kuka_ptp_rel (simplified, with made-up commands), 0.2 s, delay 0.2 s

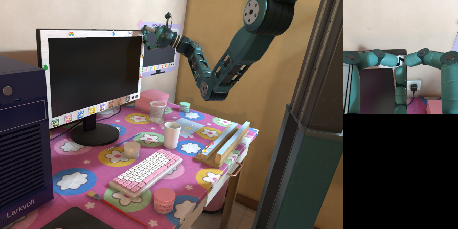R joints 59 31 90 100 -66 51, 545 -412 445, 93 -36 2, -30 -79 -53, 13, tips 0 -15 136, 13 8 136, -13 7 137. Torso joints 688. Base. Camera 188 798 548, 14 -92 -36, -98 -19 11

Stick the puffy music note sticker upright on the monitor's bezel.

PTP_REL {A1 0.08, A2 0.18, A3 -0.28, A4 0.08, A5 -0.08, A6 -0.08}
GRIP(15.6)
SET_thumb({thumb_x 0.0, thumb_y -3.5, thumb_z 2.0})
SET_index({index_x 5.0, index_y 4.0, index_z 2.9})
SET_middle({middle_x -5.0, middle_y 3.5, middle_z 2.5})
